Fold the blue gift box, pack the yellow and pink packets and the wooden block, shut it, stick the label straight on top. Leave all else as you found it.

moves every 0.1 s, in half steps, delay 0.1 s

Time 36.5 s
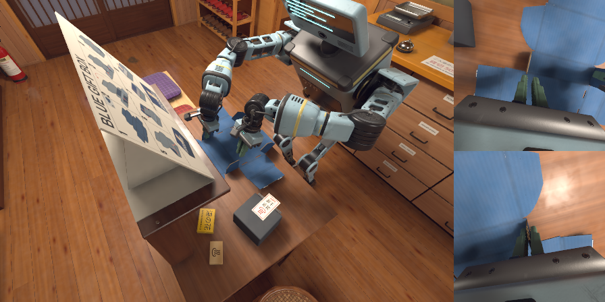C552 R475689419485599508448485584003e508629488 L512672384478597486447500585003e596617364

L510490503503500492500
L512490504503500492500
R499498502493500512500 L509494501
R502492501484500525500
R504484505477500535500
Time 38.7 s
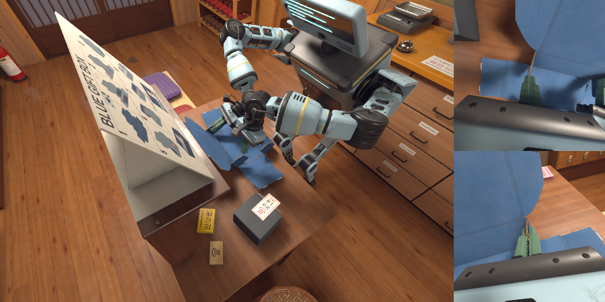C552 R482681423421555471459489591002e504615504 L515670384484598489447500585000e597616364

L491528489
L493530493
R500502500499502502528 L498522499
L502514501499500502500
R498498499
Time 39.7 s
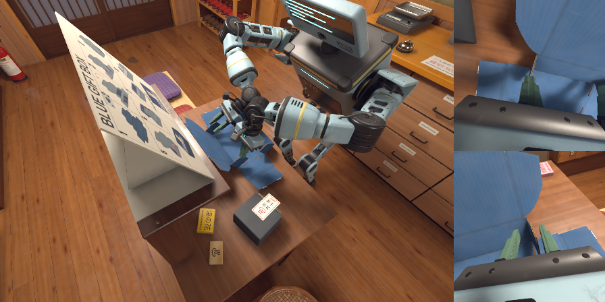C552 R484678425428562471456491590040e503614507 L513674382482598489447500585000e596619363

R557446541501522424495e479522566 L502510501501500498500
R551468539490548436500e486524537 L508512506504500495500
R544490532483572453490e496510505 L518516513505500494500
R542502528481586464500e499506494 L524520515505500494500
R540502527481588469486e501500496 L523520516503500492500
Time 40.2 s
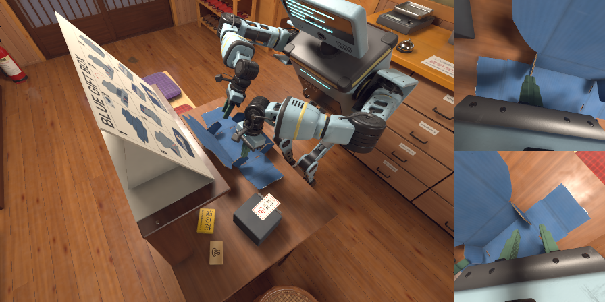C552 R497669435462591484496516599036e500614519 L516675384485598491447500585000e597619363

R541502525481588469500 L521520515504500491500
R540502527481588469500 L519518514504500491500
R540502524481588469500 L518518513506500492500
R536502521482582470500e495508524 L516518512505500494500
R523500512490552480500e498500516 L511514508504500495500
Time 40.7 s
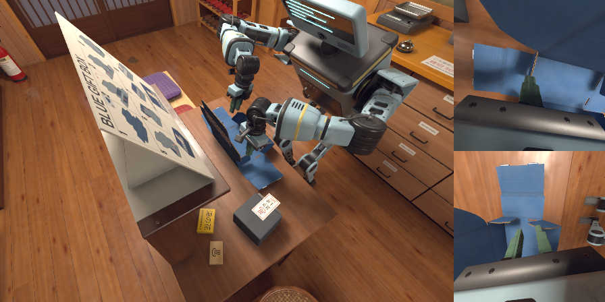C552 R508670442481598491573520565026e499616521 L521678388491599495447500585000e597620362

R509500504496518492500
hold
R498502499500500500500
hold
R498502499
R498512499
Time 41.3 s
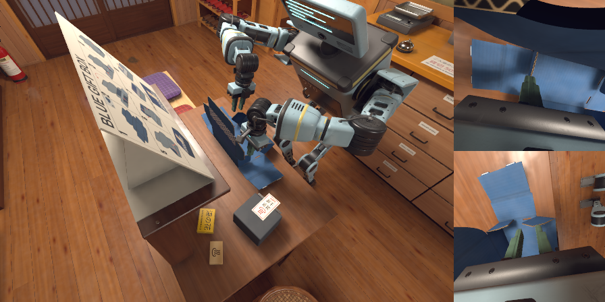C552 R510670443485598491583517552026e499616523 L521679389492600495447500585000e597621362

R497524498
R498526499
R497520498
R487510491
R475506484
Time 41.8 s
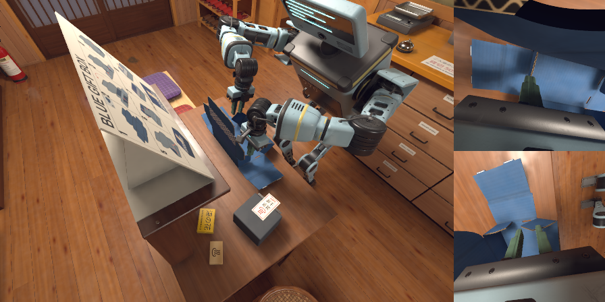C552 R510674443485598491583517552026e498619523 L522679389492600495447500585000e597621362

R469508482
R467510481
R470512480
R470514480
R470518483
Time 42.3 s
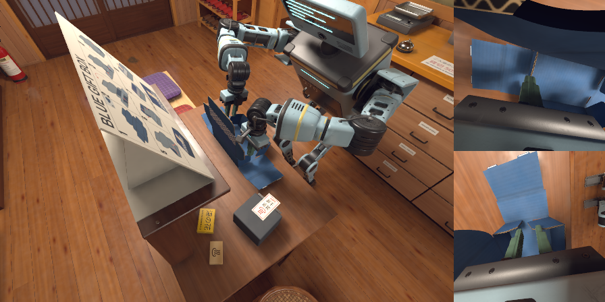C552 R502675438486599491583517552026e498620520 L522679389492600495447500585000e597621362

R470520483
R473522483
R476524485
R486520492
R495516496 L500502497
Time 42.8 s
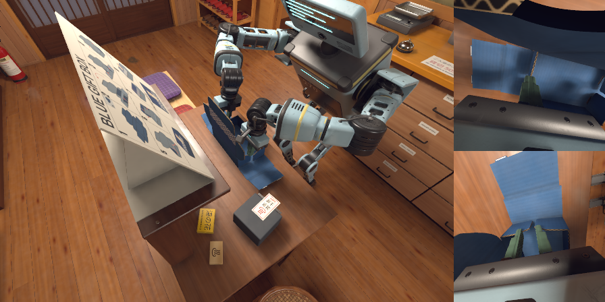C552 R496679433486598490583517552026e498623516 L522679389492600495447500585000e597621362

R503516490494500495500 L503488492
R507518480486498492500 L512472484e519482491
R507520483489498492500e497510508 L540470472512500504500e556486464
L567482462523502509500e591504440
L581492453529502511500
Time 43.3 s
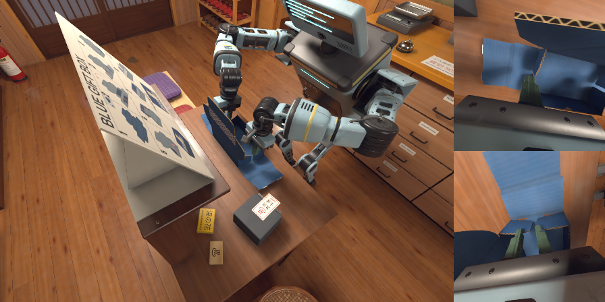C552 R497679431489598483584518552026e498625517 L528674385490600501447494585000e603619359

L578498448529502511500
L556514440529502511500
L535532429529502511500
L520546421529502508500
L511552424529502508500e535542489
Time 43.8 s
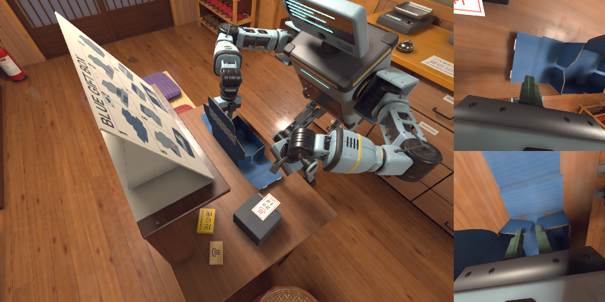C552 R497679431490598483584518552026e498624517 L544679366479593530452464580000e633631344

R497516500 L502564442531500512500e527546493
L497570463529500514500e522552496
L497546483519500511500e511534498
hold
L497500500
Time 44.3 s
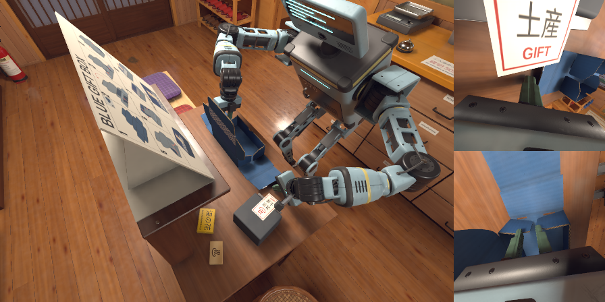C552 R497679431490598483584518552026e498624517 L545691357470583547456444570000e637640343

L497502500
hold
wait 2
L497502500
hold
hold
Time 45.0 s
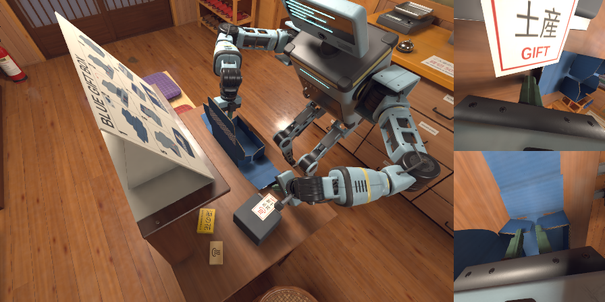C552 R497679431490598483584518552026e498624517 L544691358470583547456444571000e637640343

hold
L492506511494500495500
L485508524490498493500
L484490525498498499500
L487470518511500505500
L482462524522500514500
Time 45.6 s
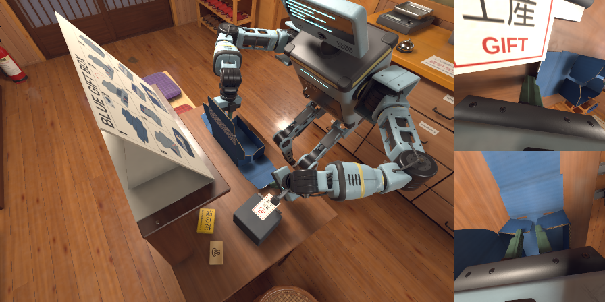C552 R497679431490598483584518552026e498624517 L542691361472585544454448572000e635639343

L478468531525500516500
L479474529509500511500
L480476525488500506510
L479470522478498504500
L478466521473498503517e488458503
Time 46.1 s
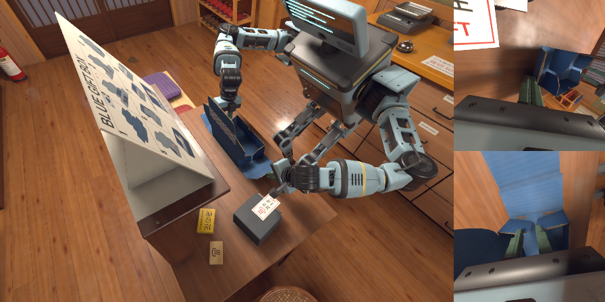C552 R497679431490598483584518552026e498624517 L538683368464578551460438567007e635640343

L476466522467498501500
L475470524464496499513
L474472526462494497500
L473474527462492497512
L470474530464492499500
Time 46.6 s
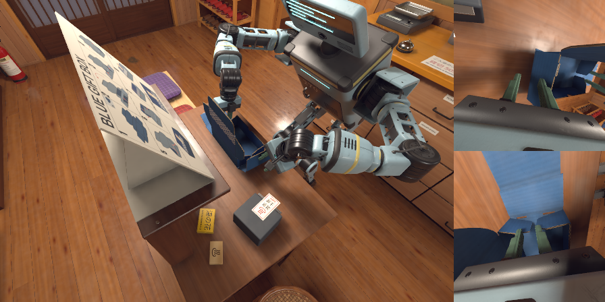C552 R497680430490598483584518552025e498624517 L532674374463590525458460582036e628628345

L470478530466492500500
L479488519478494499500
L491498506491496499500
hold
hold
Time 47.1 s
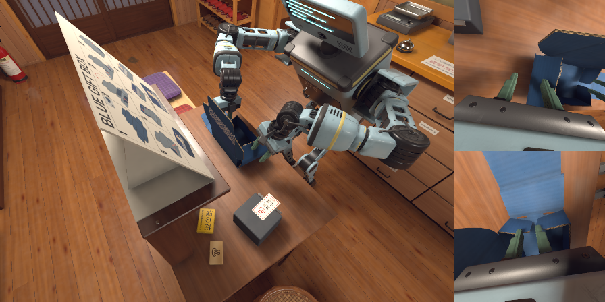C552 R497680430489598482584518552025e498624517 L527669380463593501453480586048e619620350

L476510522501504508512e486502505
L455518544503508517518e478512506
L455536544507510520500e480524503
L468546531510508517500
L483544517505504511500
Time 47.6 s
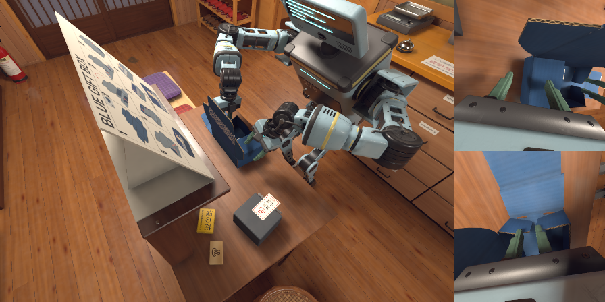C552 R497680430489598482584518552025e498625517 L521672387454589505459474587066e616622351

L490536510496498502487
L492530514486492492500
L492528514479490488481
L495532511479490488500
L498534503481490489500
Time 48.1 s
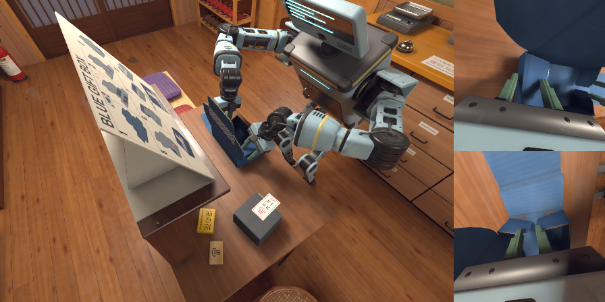C552 R497679430490598483584518552026e498625517 L518681391454589499457479588044e609624353

L500538497481490489500
L499540494481490489494
L499532494485492494500
L498516496486496502500e486492512
L503500490483498517500
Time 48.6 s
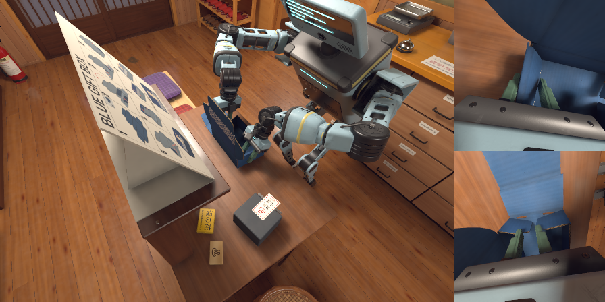C552 R497679431490598483584518552026e498625517 L518690391462590479448498585038e600624359

L505488486479498529485
L506488485486500522500
L506492485496500509490
L503498490499498502490
L500500493498498499490
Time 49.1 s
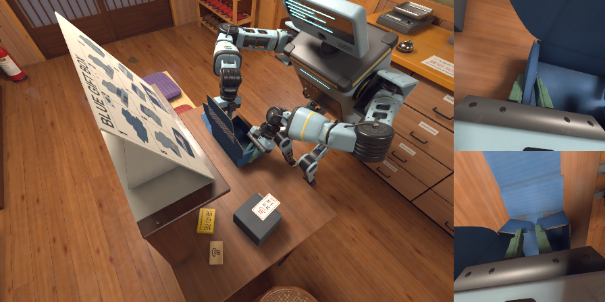C552 R497679430490598483584518552025e498624517 L519689389450581470448499585022e603623357

L498500496498500499491
L498500499498500499492
L498500499500500500493
L497500500500500500495
L497500500500500500495
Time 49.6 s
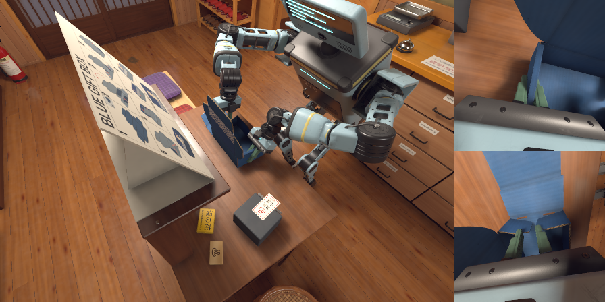C552 R497679430490598483584518552026e498624517 L519689388450581469448500585010e604623357

hold
hold
R493510507504500501500 L496504502
R488500513508502503500 L496508502
R495482514 L499508502
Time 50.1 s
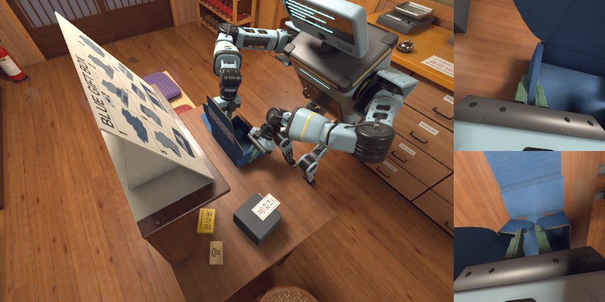C552 R496679432488598485584518552026e498624517 L519689388450581469448500585009e603624357

R507466517503494500492
R503468544498460499500
R491482573495424496492
R483494584492408497500
R483496581492408497495
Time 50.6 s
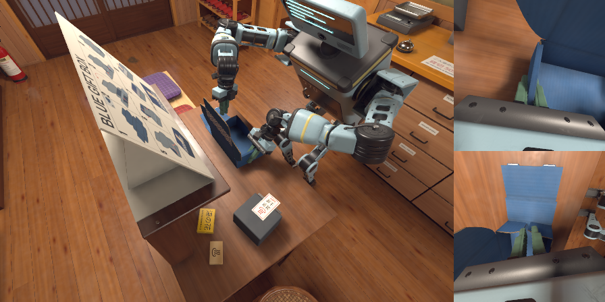C552 R495673443495598480559519578011e497624528 L519690388450581470448500585009e603624357

R476508574488412499500e505530588
R463522567482416501500e508544580
R451534561476422505495e511562573
R442542552474428506500e511570553
R442552542469434505500e512572538
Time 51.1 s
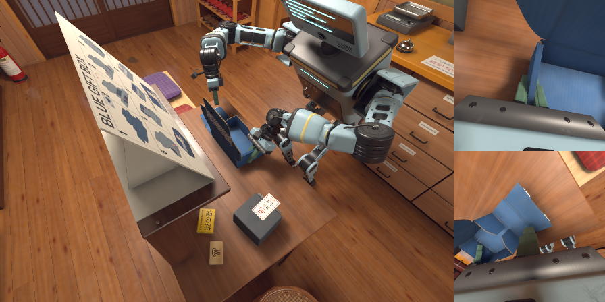C552 R485678461513594468488534593000e498635552 L519690388450581469448500585009e603624357

R453570530463442500500e513574529
R469570519465456497500
R484542508480476498500
R494510501
R501500498
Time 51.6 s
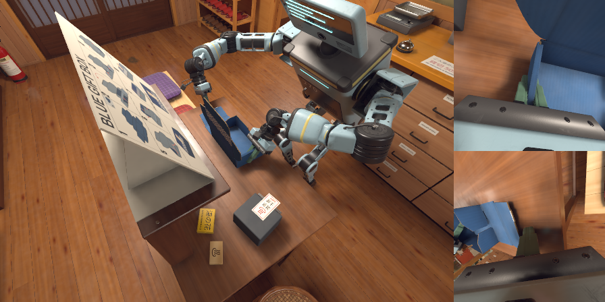C552 R476691467529583453456556571000e501651558 L519690388450581470448500585009e603624357

hold
hold
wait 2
R503498500 L502500501
hold
hold
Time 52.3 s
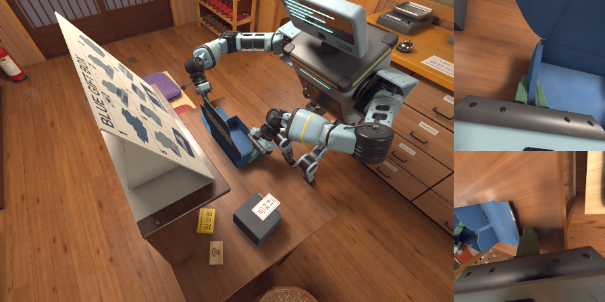C552 R476691467529583453456555571000e501650558 L519690388450581469447500585009e603624357

hold
R503504485489500495500
R507504470481498489500
R508490471484498491500
R508472479
R514466478495500496500
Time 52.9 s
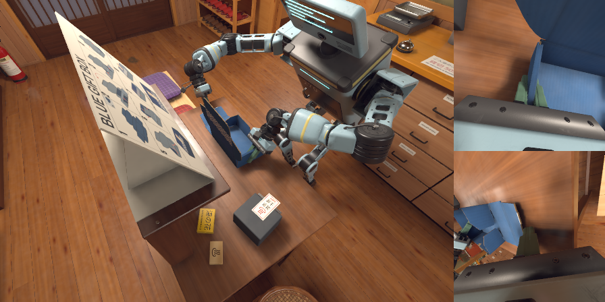C552 R478691462534577446459564565000e501653557 L519690388450581470448500585009e603624357

R517470473494500498500 L500500500
R514474473498500506500
R509472477505500516510
R508466476511502523500
R509464474511502525518
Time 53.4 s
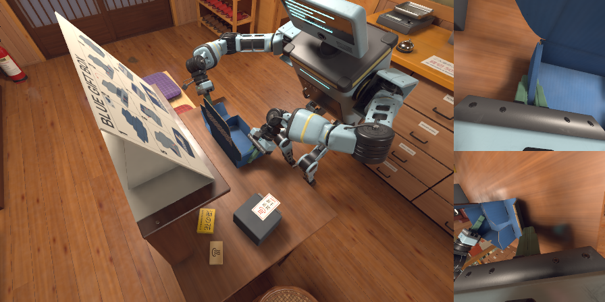C552 R481682456531578445456563564005e500650555 L519690388450581469447500585009e603624357

R511466471513502529500
R512470469516504532513
R513470465518506533500e489462460
R514472463518506533512e489458450
R517474460519508531500e491460441
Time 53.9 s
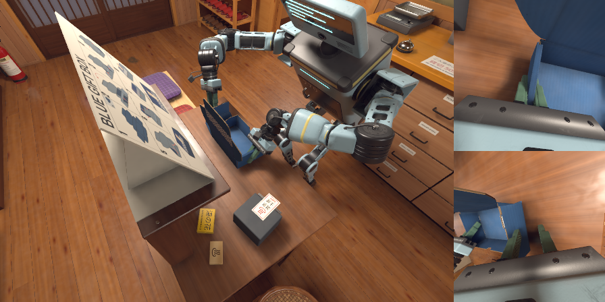C552 R485672448503590457444537574042e497639545 L519690388451581469447500585009e603623357

R519480457516508529512e493466435
R523494445502504521500e495484452
R526512440488500513506
R522534449479496505500
R514548463481494499500
